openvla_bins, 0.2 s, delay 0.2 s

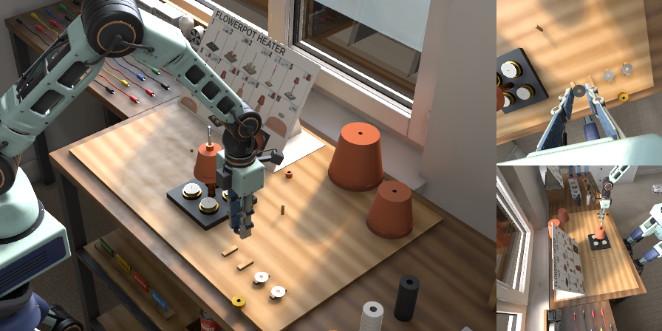R -18 129 1622, 0 79 62, 56 51 -65, 29. Base. Camera 1217, 0 -78 -62

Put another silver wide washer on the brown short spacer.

120 91 129 128 129 129 35 128 128 128
